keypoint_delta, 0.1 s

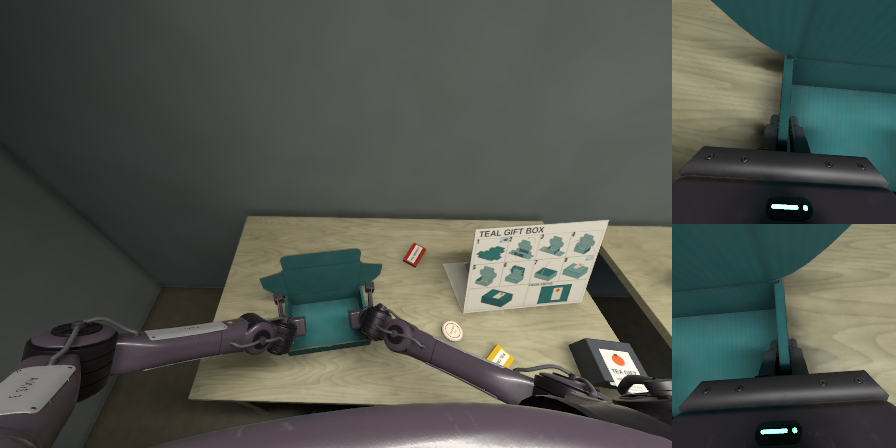R 87 837 319, -7 89 46, 99 1 13, 14. L -146 834 287, -6 89 46, 99 0 13, 15. Base. Camera 861, 0 77 64, 100 0 0

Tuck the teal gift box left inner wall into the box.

R501504500500500502500500502 L499498500495499501504499502 B500500500
